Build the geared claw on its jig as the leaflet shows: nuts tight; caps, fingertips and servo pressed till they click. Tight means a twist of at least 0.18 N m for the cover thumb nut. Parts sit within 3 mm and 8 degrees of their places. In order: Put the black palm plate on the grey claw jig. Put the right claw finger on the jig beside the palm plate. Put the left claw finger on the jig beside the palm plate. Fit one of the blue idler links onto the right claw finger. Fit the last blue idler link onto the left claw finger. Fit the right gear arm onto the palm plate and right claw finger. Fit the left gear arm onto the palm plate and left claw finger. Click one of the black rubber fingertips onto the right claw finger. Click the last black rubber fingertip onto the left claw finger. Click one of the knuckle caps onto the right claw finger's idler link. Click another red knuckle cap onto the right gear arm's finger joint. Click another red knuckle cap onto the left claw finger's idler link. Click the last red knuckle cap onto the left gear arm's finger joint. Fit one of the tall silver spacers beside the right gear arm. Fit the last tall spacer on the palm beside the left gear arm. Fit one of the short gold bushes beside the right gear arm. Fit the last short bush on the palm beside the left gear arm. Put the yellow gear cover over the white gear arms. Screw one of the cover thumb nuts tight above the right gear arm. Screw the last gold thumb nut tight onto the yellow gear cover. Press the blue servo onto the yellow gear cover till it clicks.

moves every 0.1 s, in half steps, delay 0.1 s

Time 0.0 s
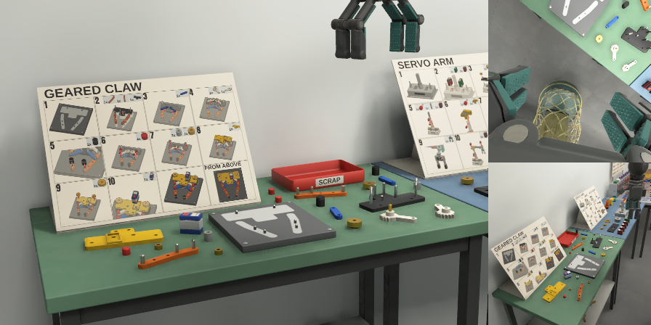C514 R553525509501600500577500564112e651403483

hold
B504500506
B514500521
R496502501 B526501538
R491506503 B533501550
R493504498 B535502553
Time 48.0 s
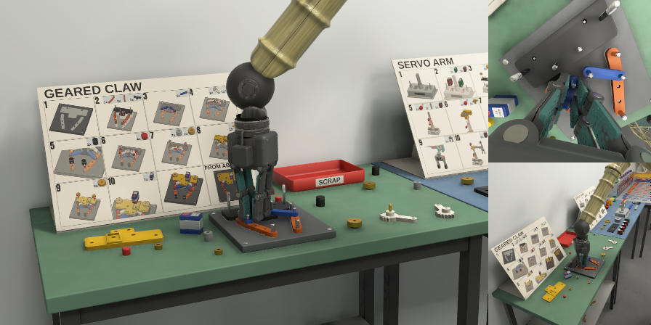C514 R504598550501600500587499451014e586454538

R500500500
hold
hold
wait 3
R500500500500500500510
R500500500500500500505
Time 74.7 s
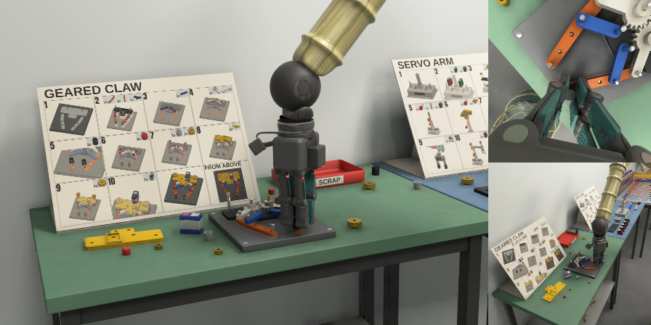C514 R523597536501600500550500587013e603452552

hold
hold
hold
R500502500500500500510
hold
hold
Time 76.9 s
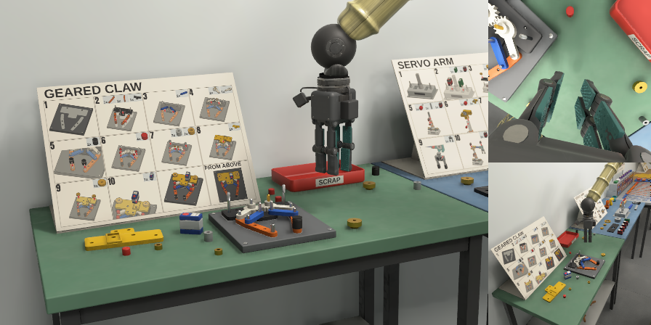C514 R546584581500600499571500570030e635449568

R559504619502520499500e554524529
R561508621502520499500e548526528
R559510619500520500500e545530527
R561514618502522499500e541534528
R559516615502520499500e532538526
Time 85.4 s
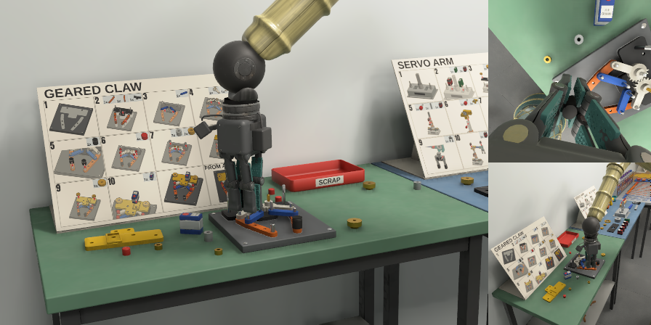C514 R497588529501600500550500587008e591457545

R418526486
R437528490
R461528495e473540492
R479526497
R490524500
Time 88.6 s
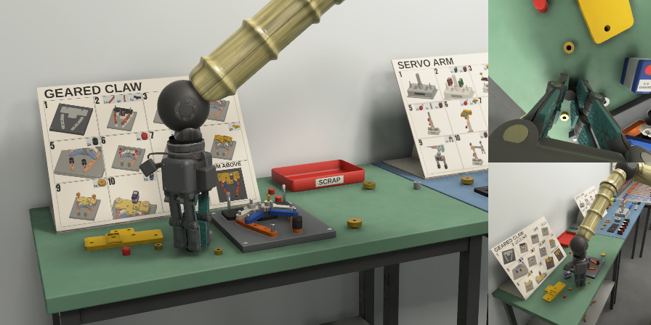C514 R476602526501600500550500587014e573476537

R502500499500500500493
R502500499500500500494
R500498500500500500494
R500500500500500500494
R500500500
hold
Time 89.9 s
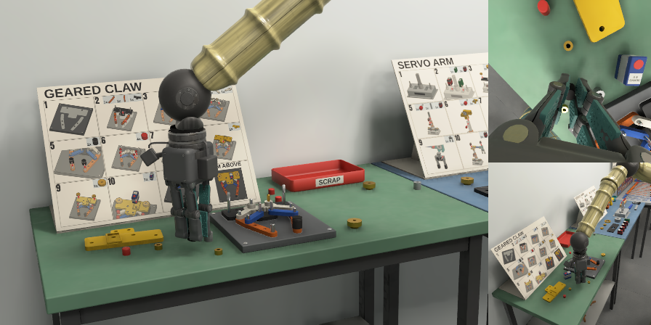C514 R477597526501600500550500587012e576471538

R587454514499504498500
R602464515499504498500
R604480514499504498500e571444529
R592500515e557464527
R573514511499502498500e537480518
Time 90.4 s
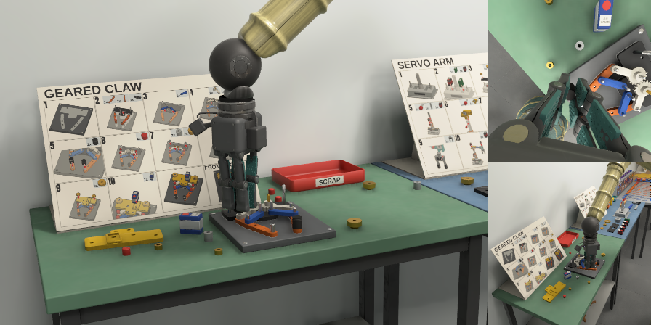C514 R500586530500600500553500585012e593454544

R548524506e518494512
R524524503501502497500e502504506
R508518502
R503512501
hold
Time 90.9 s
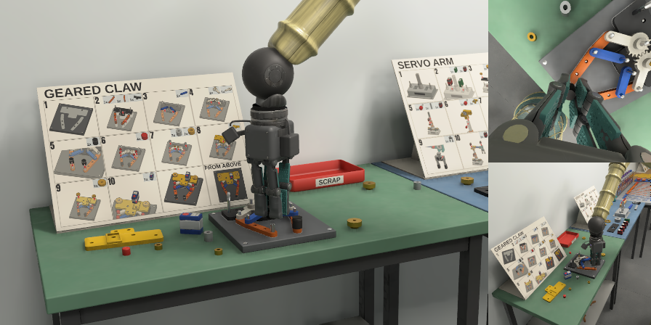C514 R511591531501600500554500584012e598452547

hold
hold
hold
R498502501
R498506501
R500510500
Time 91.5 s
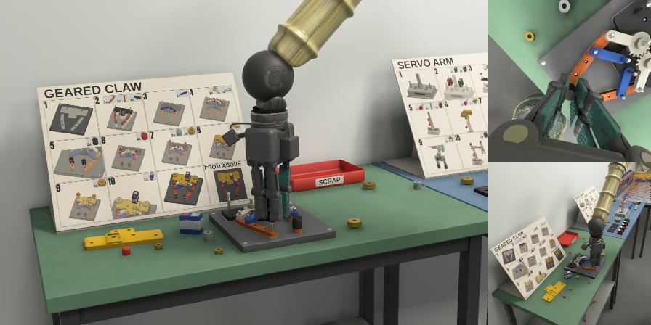C514 R511592532501600500554500584013e597452547

R502510499
R501508497
R499510498
R500516500
R500520500
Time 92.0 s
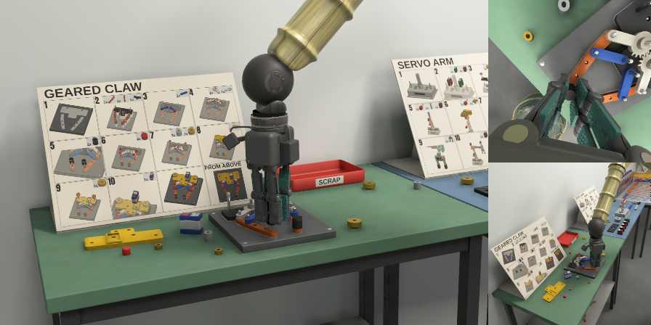C514 R511593532501600500554499584013e596453547

R500524500
R502526499
R500502500
hold
hold
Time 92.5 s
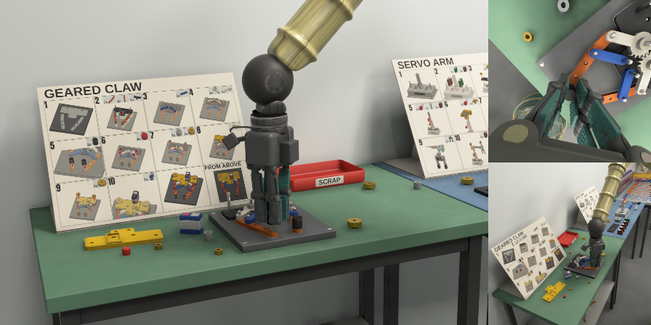C514 R511594532501600500554500584013e596453547

R501502497
hold
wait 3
R501504497
hold
R499504496
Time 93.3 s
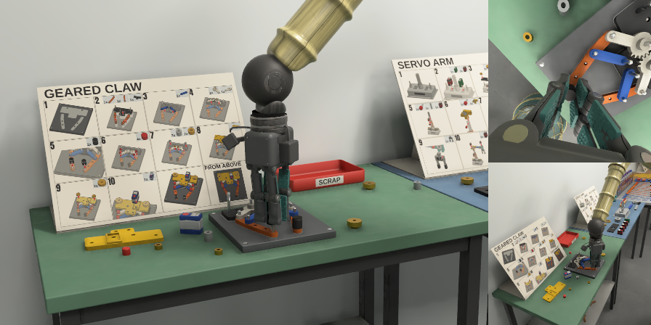C514 R511594532501600500554500584013e596453547

R501504494
R502506496
hold
R503506498
R504506499
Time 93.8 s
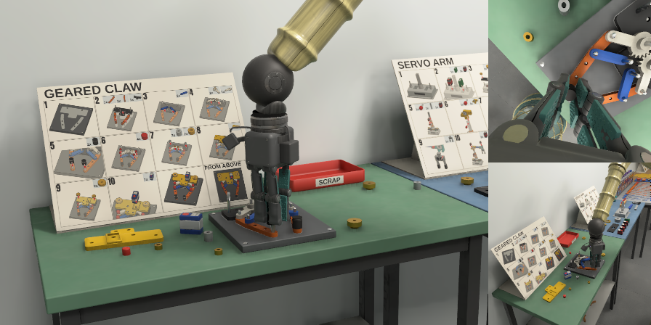C514 R511594532501600500554500584013e596452547

R503506501
hold
R500506500500500500500
R499508498
hold
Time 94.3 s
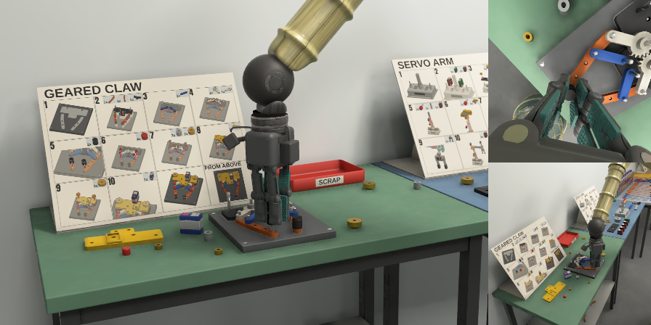C514 R511594532500600500554500584013e596452547

hold
R502508499
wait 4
R499510498
R499512498
R499516498
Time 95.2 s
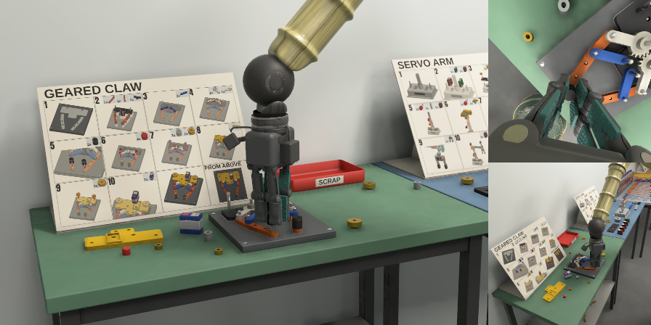C514 R511594532500600500554500584013e596452547

R500520500
R500524500
R500528500
R500532500
R500536500
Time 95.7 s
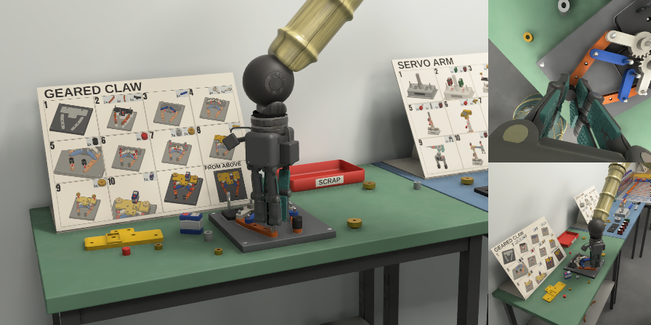C514 R511594532500600500554500584013e596453547

R498502501
R500502500
hold
hold
hold
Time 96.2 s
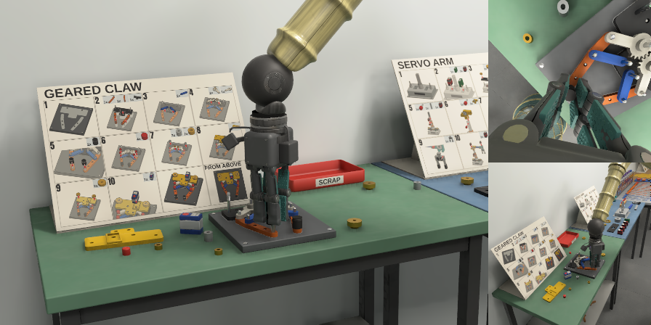C514 R511594532500600500554500584013e596452546

hold
hold
R500506500
R499506498
R498506497
R498506494
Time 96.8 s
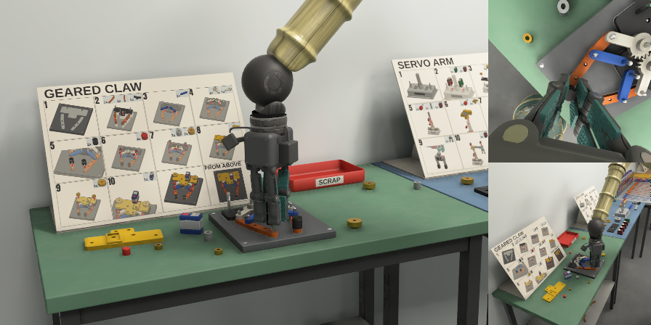C514 R511594532501600500554500584013e596452546

R500506493
R504506495
R507506495
R508508497
R506508501
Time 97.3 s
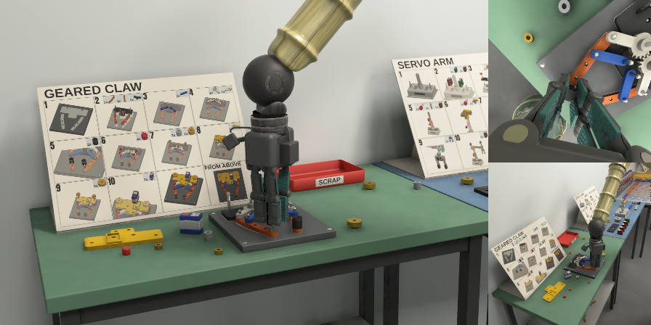C514 R511594532500600500554500584013e596452546

R504508502
R502508503
R499508503
R497508502
R497508499
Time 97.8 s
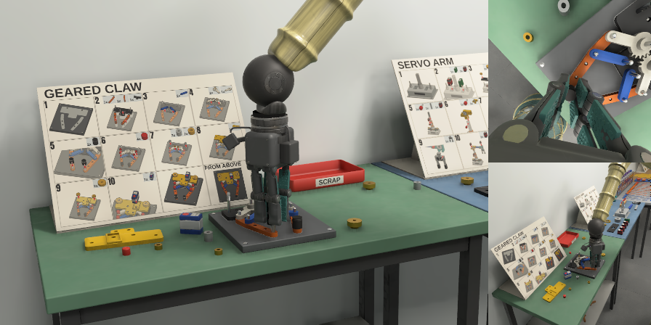C514 R511594532500600500554500584013e596452546

R501510497
hold
hold
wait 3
R500514500
R500518500
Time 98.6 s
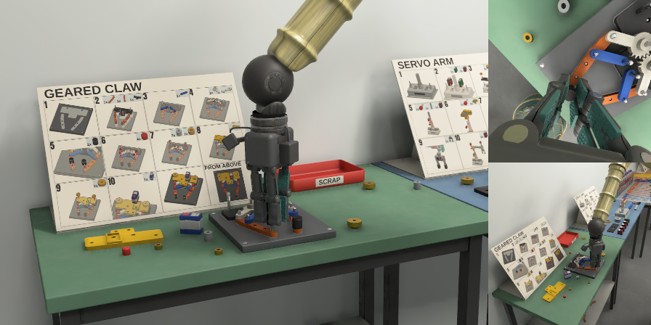C514 R511594532500600500554500584013e596452546

R500522500
R500526500
R500532500
R500536500
R498502501
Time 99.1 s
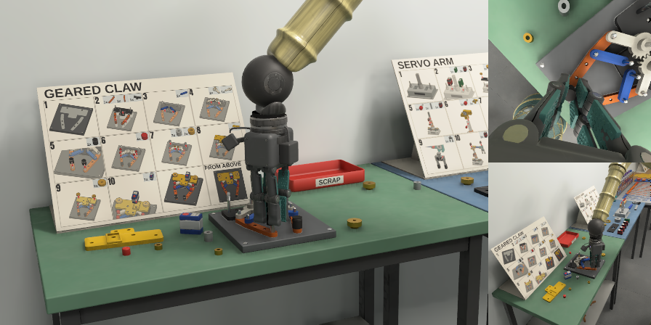C514 R511594532500600500554500584013e595453546

hold
R500504500
hold
hold
hold
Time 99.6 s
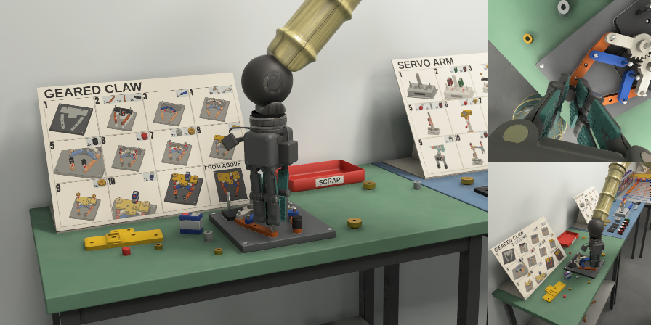C514 R511594532500600500554500584013e595452546

R503492498
R503482498
R500482500
hold
hold
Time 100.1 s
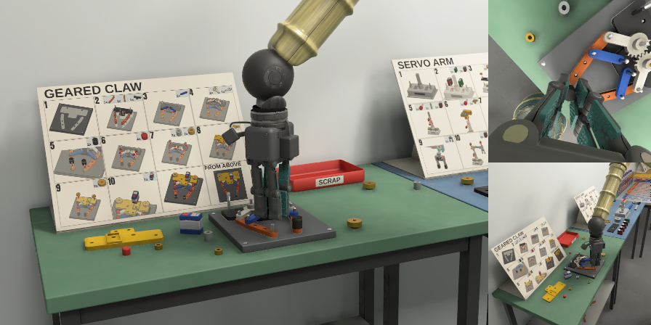C514 R511591532501600500554500584013e597450545

hold
hold
R502504499
R502510499
R501512497
R501510497
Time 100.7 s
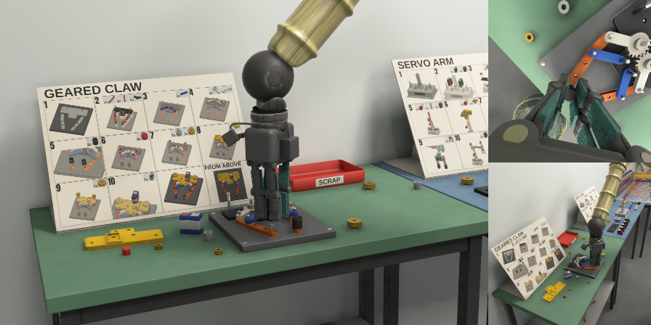C514 R511592532501600500554500584013e596451545

R502508499
R502510499
R500510500
R500510500
R500512500
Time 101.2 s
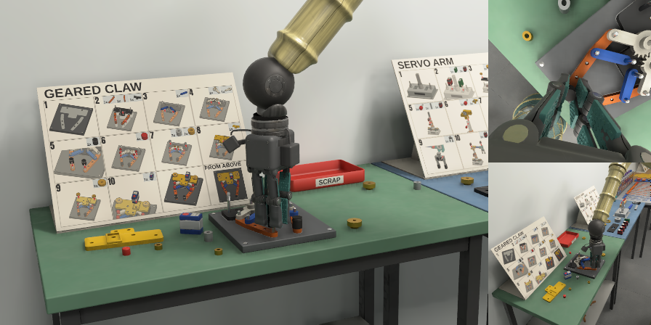C514 R511595531501600500554500584013e595452545

R500514500e497514509
R500514500e497514509
R500514500e495510503
R500518500e493510500
R500520500e493510500
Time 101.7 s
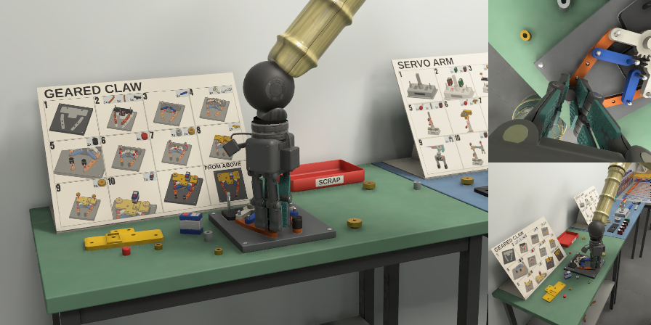C514 R511597531500600500554500584013e594454546

R500522500e491512501
R500500500
hold
hold
hold
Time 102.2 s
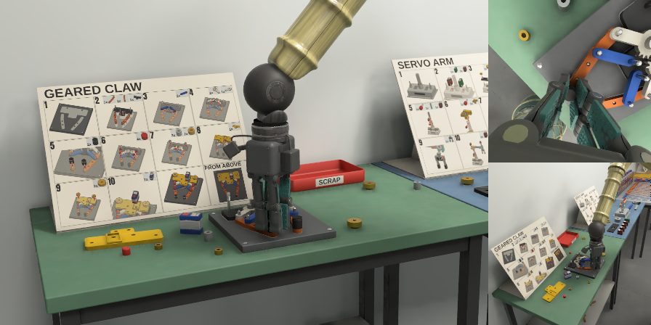C514 R511597532500600500554500584013e594454546

hold
hold
R500502500499500498510
hold
hold
hold
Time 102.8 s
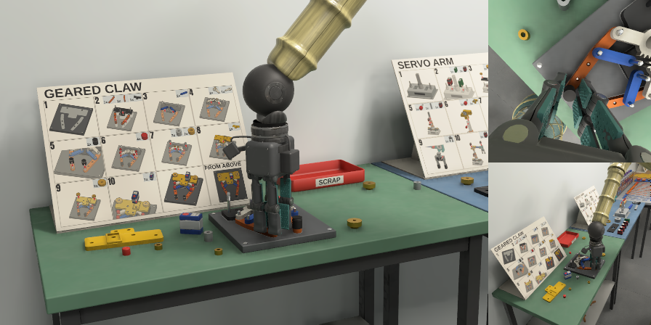C514 R512598532501600500554500584023e594454546

hold
hold
R500478500
R501456502500504500504
R503450515500520500500
R504458531500540500500
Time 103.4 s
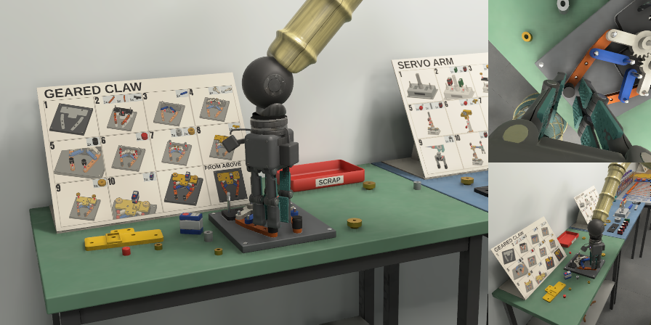C514 R511593532501600500555500583024e596451546

R507466556500558500500e523476499
R509470574500570500500e524480503
R513474590500578500500e518484502
R512482596500580500500e513488501
R512490599500582500500e507494500
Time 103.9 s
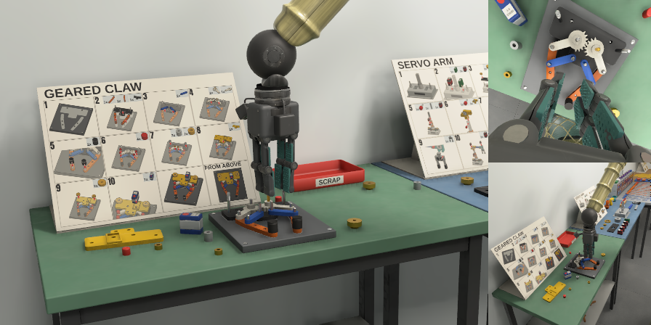C514 R514584548500600499591500541027e602445545

R512494599502582499500e499498498
R513498597502584499500e494504499
R513504597500584500500
R512510596500580500500
R510516590502576499500
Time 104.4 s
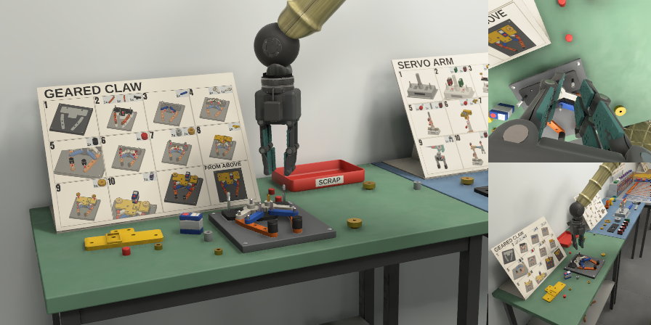C514 R518583578500600499590499457027e602446546

R510522571502564499500e481524504
R508526555503552501500e483524507
R505524535503538501500
R501524516502524499500
R499532506502512499500
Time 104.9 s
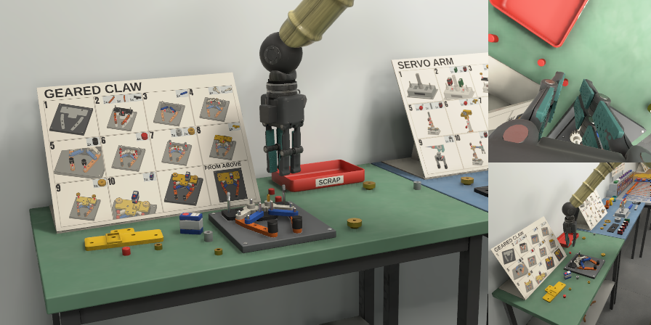C514 R520589593501600499559499419027e598451547

R500538500501504502500
R502530499
R500514500
hold
hold
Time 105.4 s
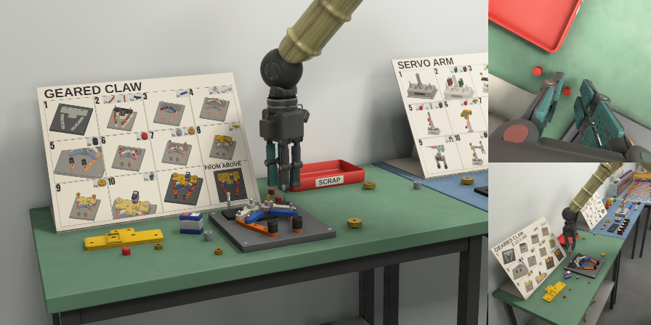C514 R520596594500600499555499416027e595456548

hold
hold
R500512500
R500524500
R500532500
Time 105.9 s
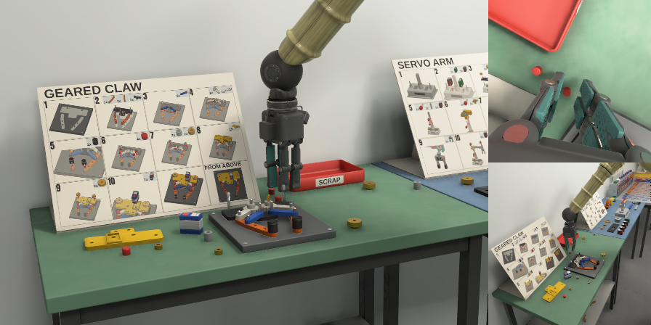C514 R520598594500600500555500416027e594456548

R498528501
R500518500
R499510498
hold
R500502500
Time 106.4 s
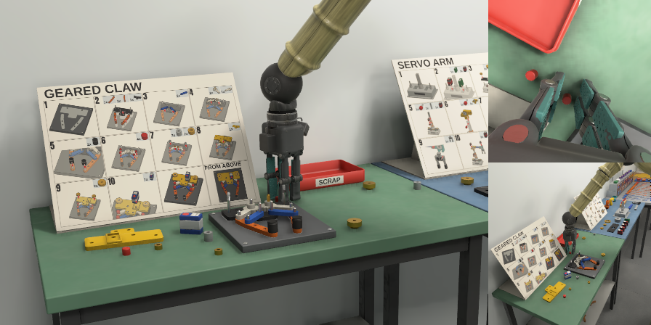C514 R520603594500600500555499416027e592460549

R500500500500500500473
Re503502505
hold
hold
hold
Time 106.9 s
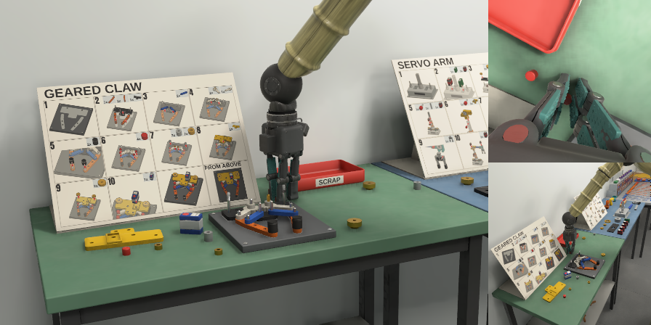C514 R520603594500600500555499416013e592461550

hold
R502484499
R502470499
R500458500
R501454497499496498500
R500446483499478498500
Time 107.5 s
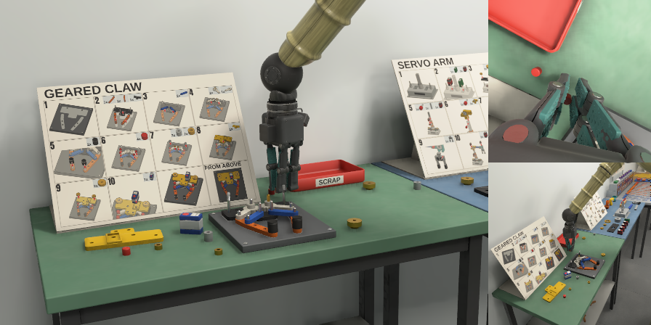C514 R520597594500600500555500417013e594457548

R502442464500456500500e534458496
R504440435500436500500e540450492
R507448403500424500500e540446487
R507468386501418497500e530456487
R507490382499416498500
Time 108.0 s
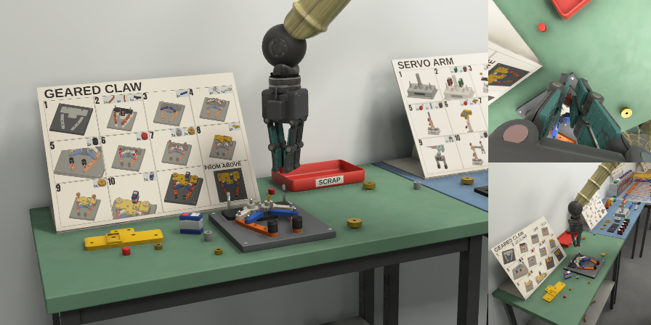C514 R521582577500600500590500456013e603445546

R505514400497426499500
R504528425497440499500
R502536453499458498500
R501534477500472500500
R500528493498486501500
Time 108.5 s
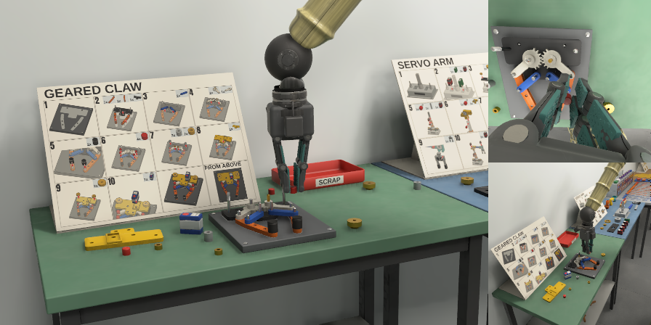C514 R522589556501600500599499514013e603443545

R501524497
R500516500e496512508
R500508500e499506506
Re499504503
hold
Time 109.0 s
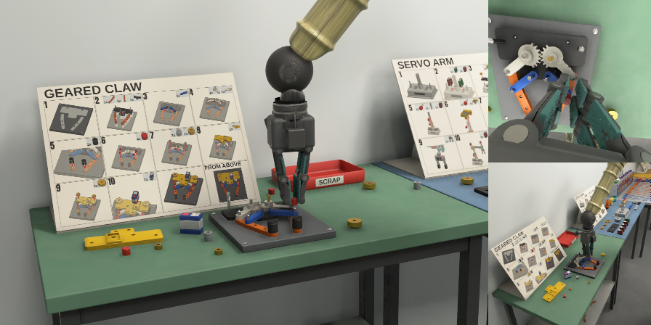C514 R522592556501600499599499516013e602446546

hold
hold
R500502500
R502504499
R501506497
R499508498
